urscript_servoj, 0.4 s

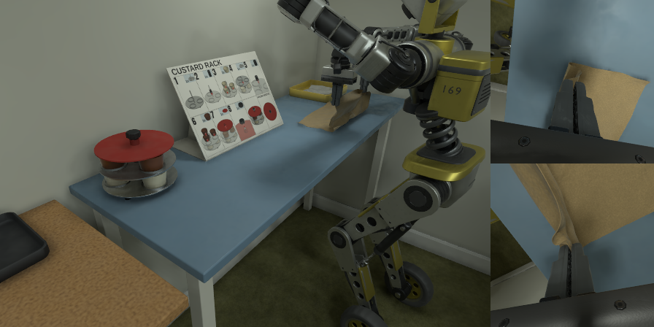R joints 98 54 -91 129 -83 91 -9, 329 -176 108, -1 0 -100, 100 -8 -1, 2. L joints 128 29 -117 132 -68 65 14, 283 87 118, 0 0 -100, 97 23 0, 2. Torso joints 349. Base. Camera -348 1077 463, 66 -59 -46, -66 -75 0
servoj([1.7045, 0.9382, -1.5852, 2.2599, -1.4449, 1.5928, -0.1635]) # right
rq_move(251) # right
servoj([2.2403, 0.5104, -2.0362, 2.3113, -1.1807, 1.1289, 0.2373]) # left
rq_move(251) # left
set_torso([0.349])
set_base([0.000, 0.000, 0.0000])

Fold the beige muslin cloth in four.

servoj([1.6826, 0.9157, -1.5966, 2.2143, -1.4727, 1.5813, -0.1517]) # right
rq_move(255) # right
servoj([2.2090, 0.5143, -2.0598, 2.2759, -1.2094, 1.1278, 0.2033]) # left
rq_move(243) # left
